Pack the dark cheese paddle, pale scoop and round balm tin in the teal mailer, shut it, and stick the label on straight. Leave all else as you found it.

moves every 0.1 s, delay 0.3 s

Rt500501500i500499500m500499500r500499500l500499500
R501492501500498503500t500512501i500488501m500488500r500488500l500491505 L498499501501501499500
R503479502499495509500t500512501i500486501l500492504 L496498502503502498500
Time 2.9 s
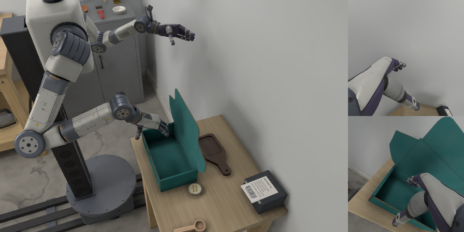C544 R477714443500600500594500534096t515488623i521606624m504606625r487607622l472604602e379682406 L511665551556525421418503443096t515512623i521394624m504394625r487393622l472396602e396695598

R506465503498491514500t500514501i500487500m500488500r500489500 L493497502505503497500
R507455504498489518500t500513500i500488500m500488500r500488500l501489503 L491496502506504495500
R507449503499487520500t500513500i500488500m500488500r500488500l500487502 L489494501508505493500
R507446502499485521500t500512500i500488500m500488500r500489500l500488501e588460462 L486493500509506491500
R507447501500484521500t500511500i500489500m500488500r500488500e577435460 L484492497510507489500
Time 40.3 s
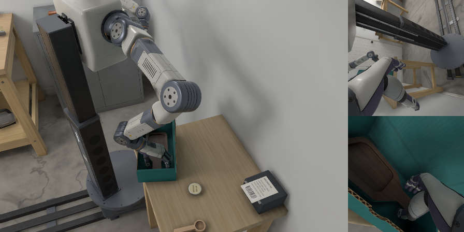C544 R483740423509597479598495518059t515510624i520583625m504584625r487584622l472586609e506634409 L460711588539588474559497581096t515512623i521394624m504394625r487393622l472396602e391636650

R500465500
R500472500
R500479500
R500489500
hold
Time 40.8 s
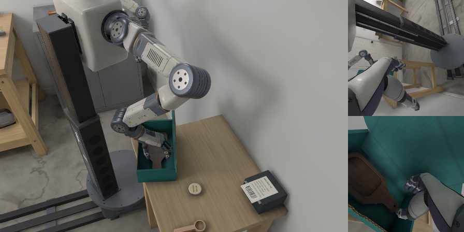C544 R483724424509597479598495518059t515510624i520583625m504584625r487584622l472586609e513622413 L460711588539588474559497581096t515512623i521394624m504394625r487393622l472396602e391636650

hold
hold
L499488508
L497475516
L495462525
L493455530
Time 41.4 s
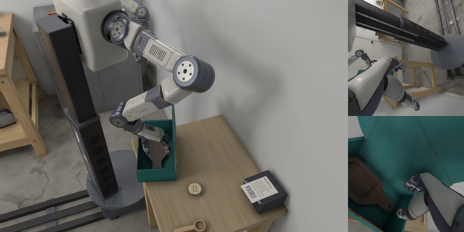C544 R483716423509597479598495518059t515510624i520583625m504584625r487584622l472586609e515619415 L460711588539588474559497581096t515512623i521394624m504394625r487393622l472396602e391636650

L493449535
L493448535
L494451533
L495457529
Re500501500 L497467522e492486499
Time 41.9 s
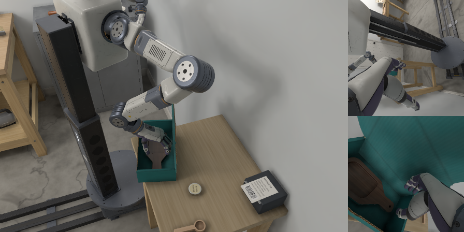C544 R483716423509597479598495518059t515510624i520583625m504584625r487584622l472586609e515619415 L457691601539588474559497581096t515512623i521394624m504394625r487393622l472396602e380627651

L498476516
L499487509
hold
hold
hold
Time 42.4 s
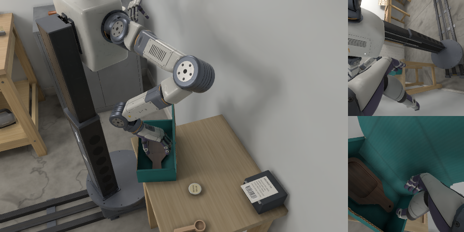C544 R483716423509597479598495518059t515510624i520583625m504584625r487584622l472586609e515619415 L454671614539588474559497581096t515512623i521394624m504394625r487393622l472396602e374620650

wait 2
B499500495
B497501485
B495502473
B493503463
B491503454
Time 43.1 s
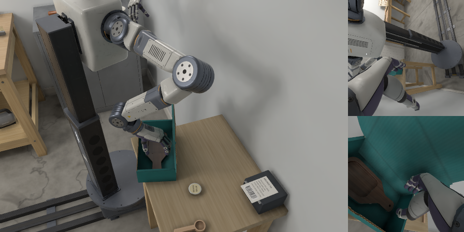C544 R482716423509597479598495517059t515510624i520583625m504584625r487584622l472586609e515619415 L455670615539588474560497580096t515512623i521394624m504394625r487393622l472396602e374619650

B488503446
B487503439
B485503432
B484503427
B483502424
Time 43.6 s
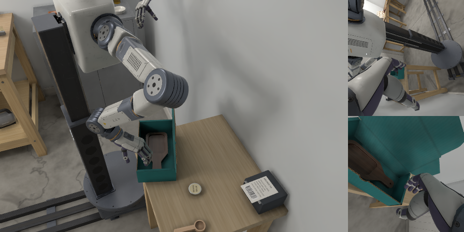C544 R465716412506597478600495502059t515510624i520583625m504584625r487584622l472586609e495619399 L465670606535588469571497571096t515512623i521394624m504394625r487393622l472396602e391619652

B483500422
B482499421
B482499422
B483498423
B485497429
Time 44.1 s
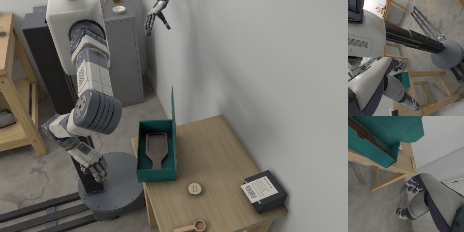C544 R427716396500597477597495475059t515510624i520583625m504584625r487584622l472586609e453619375 L481670583525588460587497549096t515512623i521394624m504394625r487393622l472396602e422619648

B486496435
B488496440
B490496448
B492496457
B494497467
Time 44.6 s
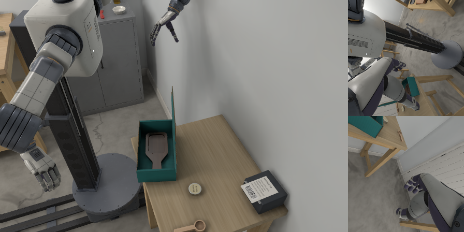C544 R383716389493597478585494447059t515510624i520583625m504584625r487584622l472586609e406619362 L490670551512589455598497520096t515512623i521394624m504394625r487393622l472396602e452619633

B496498477
B498499488
hold
hold
hold
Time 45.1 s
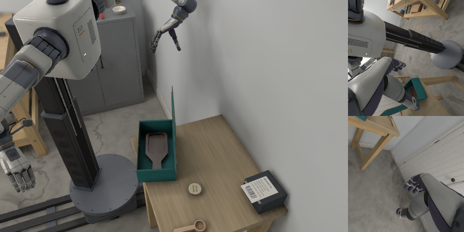C544 R364716389490597480577495437059t515510624i520583625m504584625r487584622l472586609e380619360 L492670535506589454600497507096t515512623i521394624m504394625r487393622l472396602e466619620

hold
hold
R508501501503496499500t500499500i501502500m500501500r500502500l500501500
R519504501506490497500
R533512501507485496500i500501500l500501500
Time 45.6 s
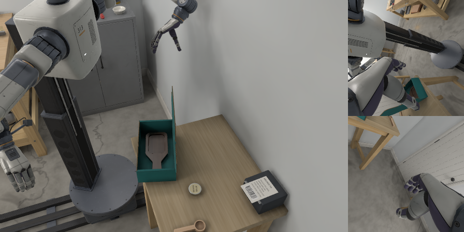C544 R365716390490597479577495436059t515510624i520583625m504584625r487584622l472586609e379619360 L492670536506588454600497507096t515512623i521394624m504394625r487393622l472396602e467619620

R543520500507482495500
R552524498506479494500
R556524497505478493500
R558522495502479494500
R559519493500481494500
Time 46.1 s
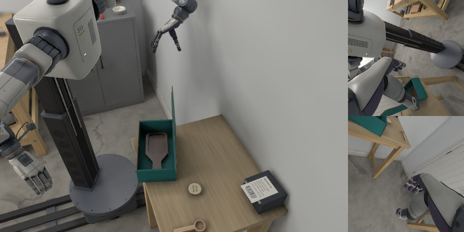C544 R380722390500599488589495455060t515509624i521585625m504584625r487585622l472587609e383615360 L492670536506588454600497507096t515512623i521394624m504394625r487393622l472396602e467619620

R560516490498482494500
R561514488497482495500
R560511487495483496500
R561509486494484495500
R561506484494485495500
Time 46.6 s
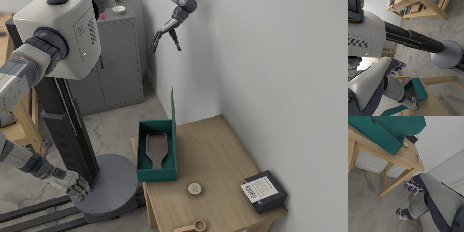C544 R408732387513599492598486487060t515509624i521585625m504584625r487585622l472587609e383614360 L492670536506588454600497507096t515512623i521394624m504394625r487393622l472396602e467619620

R560503482493486496500
R560500481492487497500
R559499480492487498500
R559496478492488498500
R553495479492489498500
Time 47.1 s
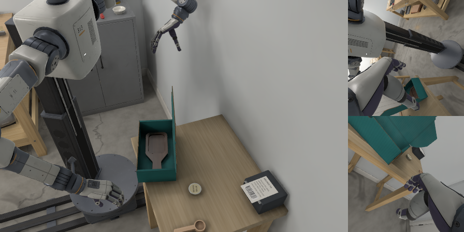C544 R444737378524596486596479520060t515509624i521585625m504584625r487585622l472587609e380620360 L492670535506588454600497507096t515512623i521394624m504394625r487393622l472396602e467619620

R539495484494492499500
R526496490496495499500
R518497494497497500500
R516498494497497500500e508506500
R515497493497497500500e514500498
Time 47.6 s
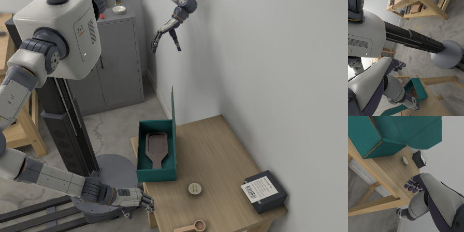C544 R469735368529593479590481539060t515509624i521585625m504584625r487585622l472587609e378634361 L492670535506588454600497507096t515512623i521394624m504394625r487393622l472396602e467619620

R515497493498497499500e516495498
R514498494498497500500e516496498
R514496493498497500500
R515496494498497500500
R517496493498496500500
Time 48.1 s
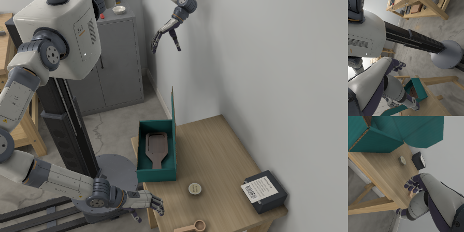C544 R478733365531592476587483545060t515509624i521585625m504584625r487585622l472587609e383637361 L492670535506588454600497507096t515512623i521394624m504394625r487393622l472396602e467619620

R518496493498496500500
R518495492497496500500e516497500
R520495491497496501500e520496500
R527493489496494501500e530493501
R534490486495492501500e534491503
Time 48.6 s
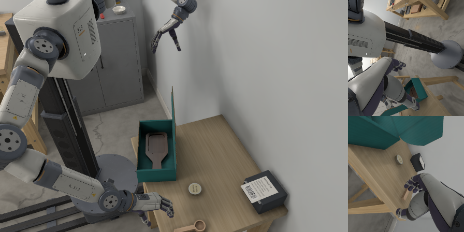C544 R487731361532591474584485551060t515509624i521585625m504584625r487585622l472587609e392634360 L492670535506588454600497507096t515512623i521394624m504394625r487393622l472396602e467619620

R539490486495490502500
R547490488496486503500
R554490493496482502500
R550499504498479502500e555515523
R537511513501480502500
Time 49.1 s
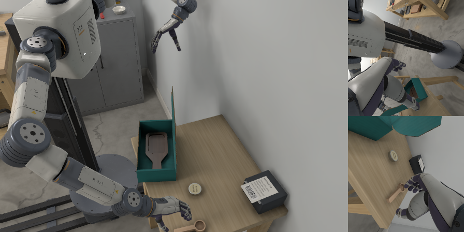C544 R503727355534590472576491564060t515509624i521585625m504584625r487585622l472587609e408631361 L492670535506588454600497507096t515512623i521394624m504394625r487393622l472396602e467619620

R520519513502487501500
R508517508501494500500
R501511503
hold
R500500500
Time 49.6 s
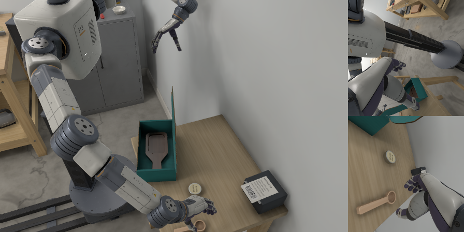C544 R522729358538591482555493583060t515509624i521585625m504584625r487585622l472587609e434639372 L492670536506588454600497507096t515512623i521394624m504394625r487393622l472396602e467619620

hold
hold
hold
R500509499
R500517499
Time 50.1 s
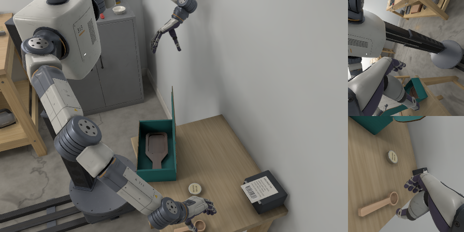C544 R523732359539591483553493584060t515509624i521585625m504584625r487585622l472587609e435642374 L492670536506588454600497507096t515512623i521394624m504394625r487393622l472396602e467619620

R500520500
R501517500
R501514500
R500511500
R499506500
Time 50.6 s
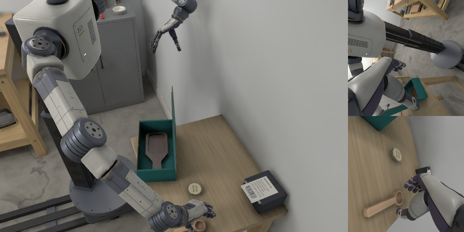C544 R523738359539591483553493584060t515509624i521585625m504584625r487585622l472587609e437647377 L492670535506588454600497507096t515512623i521394624m504394625r487393622l472396602e467619620

hold
hold
Rt502506500i500494500m500494500r500494500l501493500
Rt502512500i500488500m500488500r500488500l501487500
Rt502512500i500488500m500488500r500488500l500487500
Rt502511500i500490500m500494500r500490500l500495500
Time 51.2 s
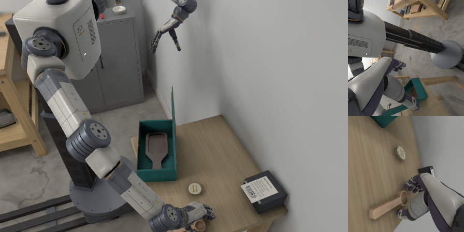C544 R523742359539590483553493584061t513509624i521585625m504584625r487585622l472587609e439652380 L492670536506588454600497507096t515512623i521394624m504394625r487393622l472396602e467619620

Rt501508500m500495500l500496500
Rt502503499i500498499m500499499r500495500l500495500
Rt502510498i500495498m500497499
Rt503517496i500491497m500496498
R501499500t503518496i500490498
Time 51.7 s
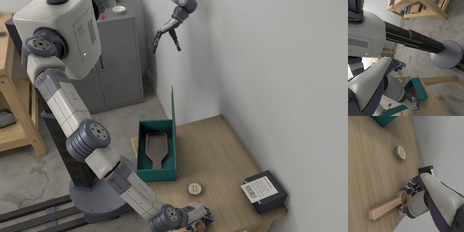C544 R523742358539590482553493584038t514519624i521572626m504572626r487571622l473574609e439652380 L492670536506588454600497507096t515512623i521394624m504394625r487393622l472396602e467619620

R501492500t503516497m501495499r500497500l500498500
R500483500t502511499m501497500
R499476499
R499475500t502511498
R500484500t502513497i499487498m500498500r500498500l500498500
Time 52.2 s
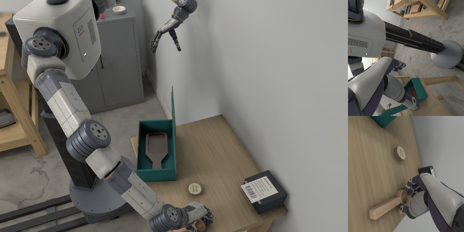C544 R523741359539591483553493584034t514522624i522572625m504569624r487566622l472568609e439651380 L492670535506588454600497507096t515512623i521394624m504394625r487393622l472396602e467619620

R500494500
hold
hold
hold
R489492501501496497500
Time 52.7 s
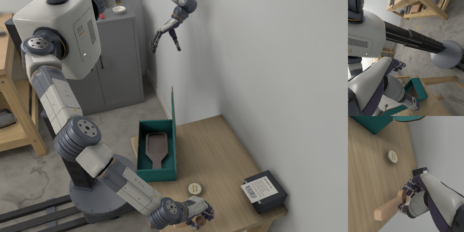C544 R523732359539590483553493584033t514522624i522572626m504567625r487563622l472566609e435642374 L492670536506588454600497507096t515512623i521394624m504394625r487393622l472396602e467619620

R476485503503491494500
R461481508504485490500
R452482516504480488500t502515497i499487497
R447482525504476487500t502517497i499486497m500498500
R450482535503474488500t502518496e461485487
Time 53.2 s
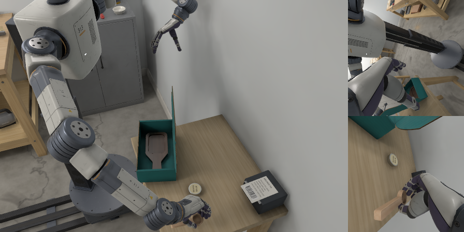C544 R519729359543589487548490587033t514521624i522571626m504566625r487563622l472565609e430640370 L492670536506588454600497507096t515512623i521394624m504394625r487393622l472396602e467619620

R456483544501474491500t502517496
R463484550500475493500t502515497i499488497
R470485556499476495500t502512497i499489497
R476486559498477497500t502511498m500499499
R482488562497479500500t502510498i499490498
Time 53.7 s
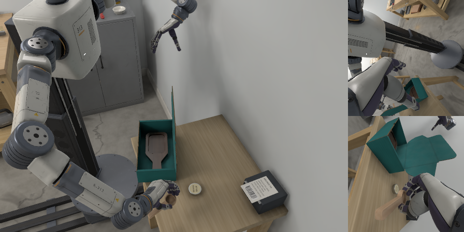C544 R494719375561578512506480598032t514522624i522572626m504567625r487563622l472565609e408633361 L492670535506588454600497507096t515512623i521394624m504394625r487393622l472396602e467619620

R488490563497481502500t502513498i499488498
R495492566497482503500t502516497i499486497m500498500
R500495564497483505500t502514497i499487497e534496506
R503501560498486506500t502512498i499488497m500499500e541497509
R505506550498490506500t501510498i499490498e542499512
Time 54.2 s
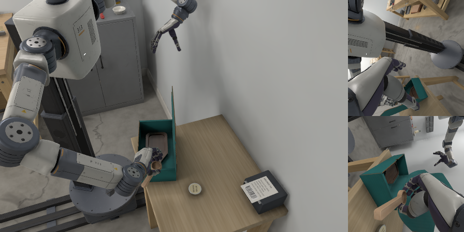C544 R482712406555577532468484593033t514521624i521572626m504567624r487563622l472565609e403628360 L492670535506588454600497507096t515512623i521394624m504394625r487393622l472396602e467619620

R505512535499493505500t501509499i499491498m501500500e534505512
R504515520499496503500
R501511508t501509499i500490498m500501500
R500504502t501509498i500491498
Rt501508498
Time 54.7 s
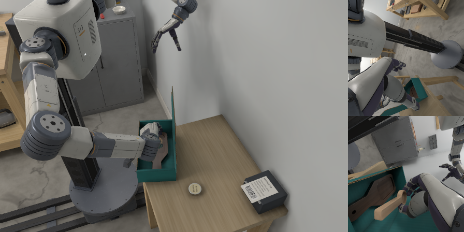C544 R483713433541582539450484585033t514521624i521572626m504566625r487563622l472565609e422628365 L492670536506588454600497507096t515512623i521394624m504394625r487393622l472396602e467619620

hold
Rt502510498i499491498
R501506499t502514498i499489498m500499500
R501518498500499500500t502515497
R502529497i499488497m500498500l500499500
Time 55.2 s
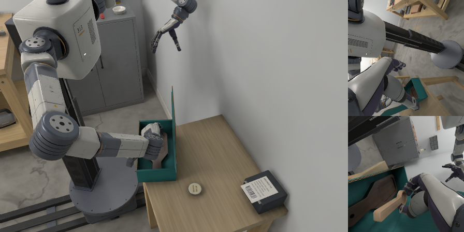C544 R483717437539583540448484584034t514520624i521571626m504567625r487563622l472565609e425630366 L492670535506588454600497507096t515512623i521394624m504394625r487393622l472396602e467619620

R502533498500499500500t501513498
R501531499
R500526499t501511498i500489498m501499500
R500519499t502511498i500491498m501500500
R500514500t502510498
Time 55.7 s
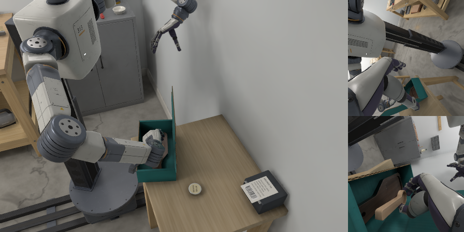C544 R484725436538583540448484584032t514522624i521572626m504566625r487563622l472565609e428636369 L492670535506588454600497507096t515512623i521394624m504394625r487393622l472396602e467619620

R500510500t501505499i499495499
Rt499500500i499500500m499500500
Rt500498500i500502500m499502500r500502500l500502500
Rt500496500i500504500m500504500r500505500l500505500
Rt501491500i500509499m500512500r500514500l499516500
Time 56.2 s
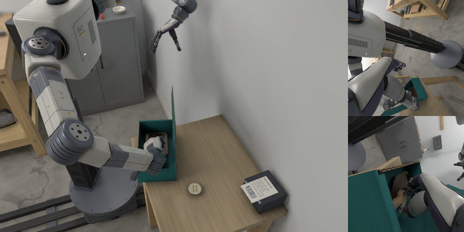C544 R484737436538583540447484583033t514521624i521572626m504566625r487563622l472564609e430642371 L492670535506588454600497507096t515512623i521394624m504394625r487393622l472396602e467619620

Rt501494500i500507499m500512500l500515500
Rt501497500i500503500r500511500l500511500
Rt501501500l501504500
hold
hold
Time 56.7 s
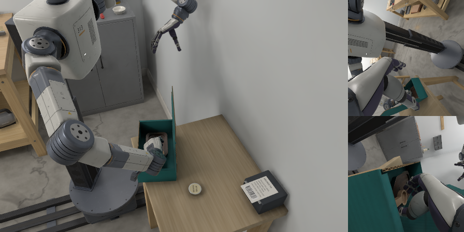C544 R484737435538583540447484583051t514513624i521580625m504577625r487575622l472578609e431643371 L492670535506588454600497507096t515512623i521394624m504394625r487393622l472396602e467619620

R500488500
R500476499
R501469490
R501469479501499499500t500494500i500505500m500505501r500506500l500505500
R502469465503499498500t500490500i500509500m500509501r500510500l500507500e483482489
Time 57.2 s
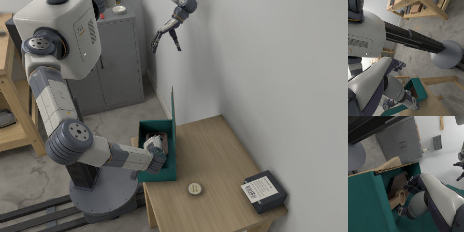C544 R484734436538583540447484583051t515514624i521580626m504580625r487580622l473582609e430642371 L492670535506588454600497507096t515512623i521394624m504394625r487393622l472396602e467619620

R502471454504499498500m500508500
R503474446504500498500l500502500
R503478441504501498500l500502499
R503483438505502498500
R504489438505504499500
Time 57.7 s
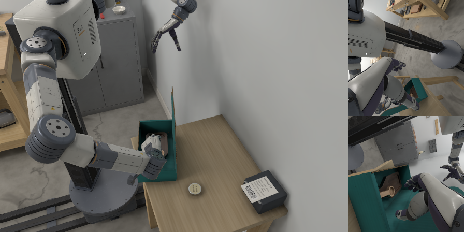C544 R485718420540581544446482582069t515505624i521588626m504589625r487589622l472590609e422632365 L492670536506588454600497507096t515512623i521394624m504394625r487393622l472396602e467619620

R508498438505508500500
R515506441504513502500
R527514449501518506500
R539518461497521509500
R550520480493521512500e543517525
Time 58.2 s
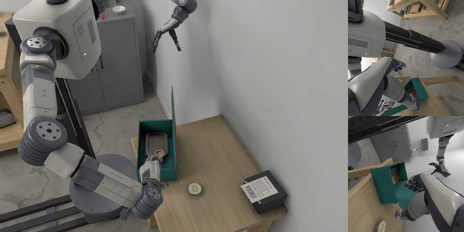C544 R487711391545576547451477584070t515504624i521589626m504589625r487590622l473588610e418633364 L492670536506588454600497507096t515512623i521394624m504394625r487393622l472396602e467619620

R554519499490519513500
R551519521488514512500
R541521536488508510500
R530522544490504505500
R519521543492501501500
